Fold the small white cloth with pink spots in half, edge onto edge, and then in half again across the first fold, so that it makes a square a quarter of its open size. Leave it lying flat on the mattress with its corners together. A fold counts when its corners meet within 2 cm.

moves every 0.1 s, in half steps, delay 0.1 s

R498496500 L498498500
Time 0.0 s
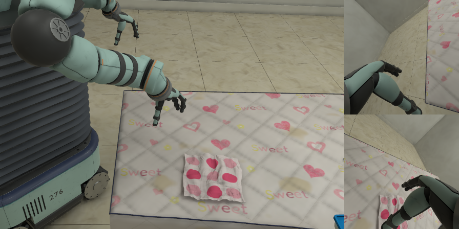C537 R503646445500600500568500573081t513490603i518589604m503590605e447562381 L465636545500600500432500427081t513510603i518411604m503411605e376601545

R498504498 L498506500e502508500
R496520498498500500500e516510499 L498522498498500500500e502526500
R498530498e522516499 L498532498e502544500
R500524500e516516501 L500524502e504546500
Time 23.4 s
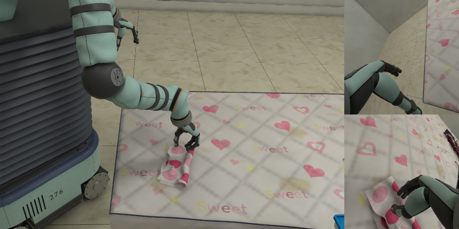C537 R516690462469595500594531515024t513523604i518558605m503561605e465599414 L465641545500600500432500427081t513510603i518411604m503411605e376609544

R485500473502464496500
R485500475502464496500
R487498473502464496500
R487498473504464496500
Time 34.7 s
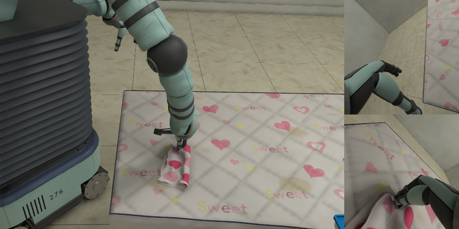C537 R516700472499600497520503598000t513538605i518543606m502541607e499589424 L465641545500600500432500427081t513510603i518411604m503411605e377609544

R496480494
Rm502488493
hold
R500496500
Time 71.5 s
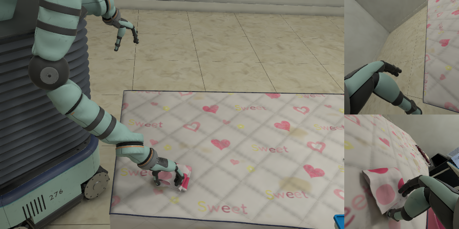C537 R505701432508600501599492509042t513512605i518566605m503567605e432603426 L465641546500600500432500427081t513510603i518411604m503411605e377609544

Re508500492
Re506500492
Re506500492
Rt499500500e506500492
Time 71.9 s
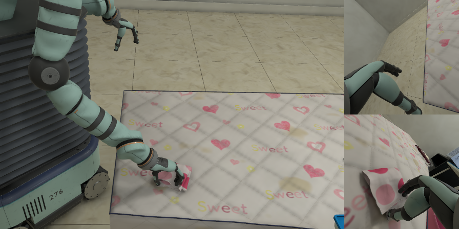C537 R505701432508600501599492509042t513512605i518566605m503567605e433602425 L465641545500600500432500427081t513510603i518411604m503411605e377609544

Re509500490
Re509500488
Re511498485
Re515496477
R500502500500502498500t499495499i500504500m500504500e522492465
R504502500500508498500t499488499i500510500m500509500e528490457
R500504492496514504500t500487499m500509500e530490456
R495504488496518508500t501489499e524492465
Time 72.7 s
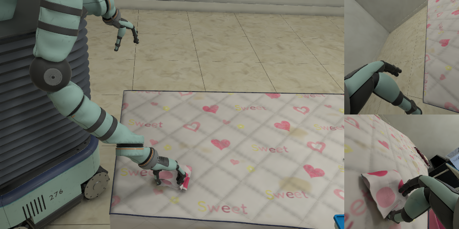C537 R507700433512599503599488508051t512507604i518570605m503571605e434602422 L465641545500600500432500427081t513510603i518411604m503411605e377609544

R494504492498516508500t499490500e515496485
R502502496500512502500t498488500e506504502
R504502496500512500500t498487499
R502502496500510500500t497487498
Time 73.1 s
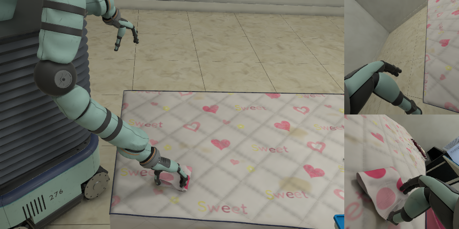C537 R507701431507600500600493497058t514506605i518576605m503576605e439600416 L465641545500600500432500427081t513510603i518411604m503411605e377609544

R502502496500508500500e497506516
Rt497488498e493506518
Rt497490499
R498500500
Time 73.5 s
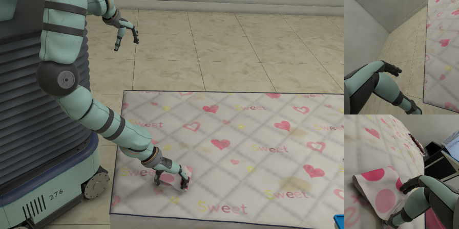C537 R508701431505600500599495491065t513499604i518576605m504576605e440601416 L465641545500600500432500427081t513510603i518411604m503411605e377609544

Rt498495499
Rt499500500i500498500m500499500
Rt500507501i500495500m500498500
Rt501513501i500492500m500496500
Rt501513501i500493500m500496500
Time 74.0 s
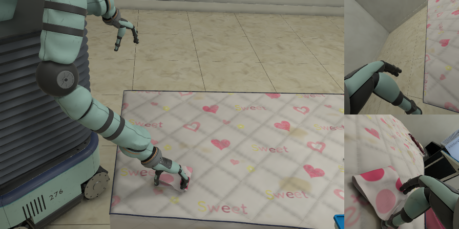C537 R507701431505600500599495491064t512498604i518574605m503576605e439601416 L465641545500600500432500427081t513510603i518411604m503411605e377609544

Rt501510500i500496500
Rm500497500
Rt500508500
hold
Rt500507500
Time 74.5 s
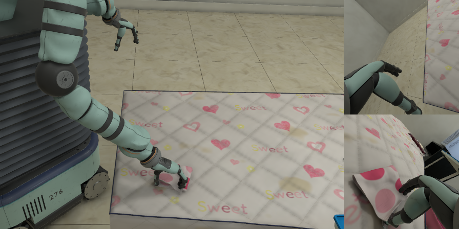C537 R507701430505600499599495491058t513500604i518569605m503573605e439600416 L465641545500600500432500427081t513510603i518411604m503411605e377609544

hold
Ri500501500
Rt500506500m500498500
R502494498
R502486494500500496500t500505500
R500476492i500499500m500498500
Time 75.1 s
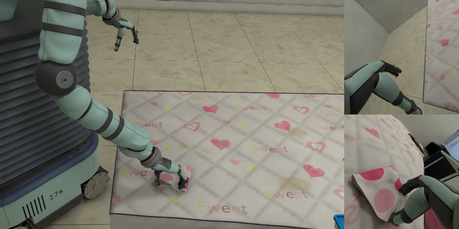C537 R507701430505600499599494491053t513505604i518569605m504571605e439600416 L465641545500600500432500427081t513510603i518411604m503411605e377609544

R496466492500498494500t500502500m500498500e492482472
R494468492501494490500t500500501i500504500m500503500e483484481
R490480495503488484500t500496500i500508500m500507500e467498510
R486488495501484480500e463504524
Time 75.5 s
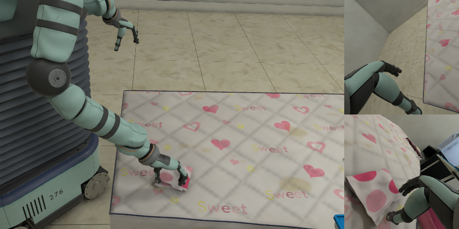C537 R507695428511599500599489494052t513506604i518571605m504571605e436597411 L465641545500600500432500427081t513510603i518411604m503411605e377609544

R482494495501484478500e492494494
R480494497501480474500t500498500
R480494497504476470500
R480494497506474470500
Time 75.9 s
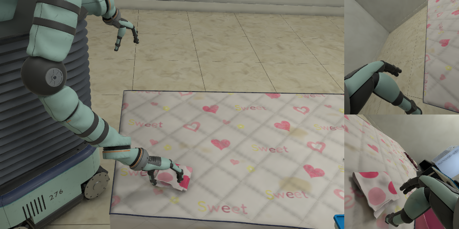C537 R504694427529596503595471507062t513502604i518577605m503577605e435596410 L465641545500600500432500427081t513510603i518411604m503411605e377610544

R482496497504476470500
R482496497504476470500
R486496497503480476500
R494496500
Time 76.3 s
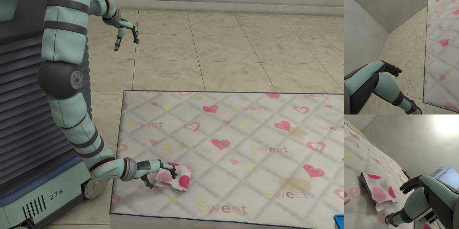C537 R500693427547587513584451523062t513502604i518577605m503577605e444596408 L465641545500600500432500427081t513510603i518411604m503411605e377609544

R498496500
hold
hold
R504500498499512510500t500498500i500502500m500502500
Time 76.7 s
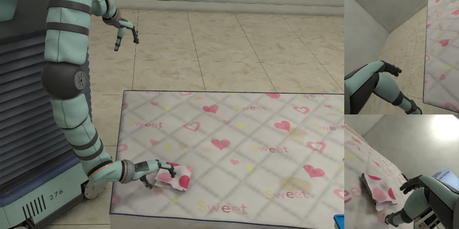C537 R500693427549586515582449524062t513502604i518577605m503577605e445597409 L465641545500600500432500427081t513510603i518411604m503411605e377609544

R508502494499526520500
R510500495499530522500
R508500492499530522500
R510502493497532522500
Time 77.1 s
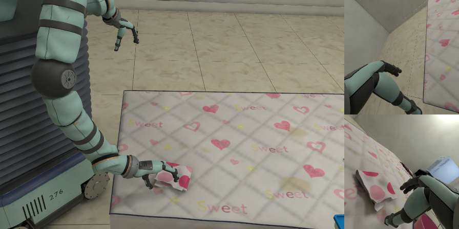C537 R502694426539592506592461509066t513500604i518578605m503578605e440596408 L465641545500600500432500427081t513510603i518411604m503411605e377609544

R510502493497532522500e471506522
R508504494499530522500e487508519
R508508494501530522500e497510516
R508514494503530520500e518510507
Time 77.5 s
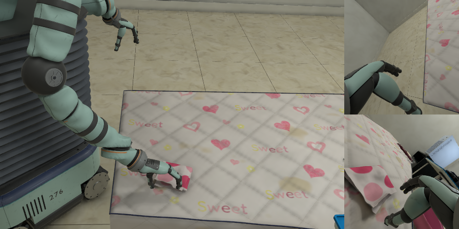C537 R503696424523597498596477487066t513500604i518578605m503578605e434597412 L465641545500600500432500427081t513510603i518411604m503411605e377609544

R506520498505528520500e538508498
R504518500503524518500e538506498
R504512504501518514500
R505506510502510508500
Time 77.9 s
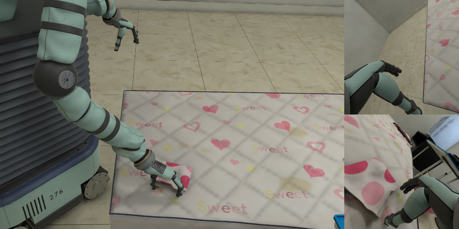C537 R504700424508600498594491468066t513500604i518578605m503578605e440598412 L465641545500600500432500427081t513510603i518411604m503411605e377609544

R505500512
R505496512
R505496512
R505496512
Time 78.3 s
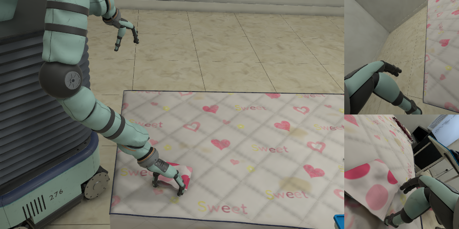C537 R506701427506600498594494465066t512500604i518578605m503578605e442599413 L465641545500600500432500427081t513510603i518411604m503411605e377609544

R505496510
hold
R500498502
hold
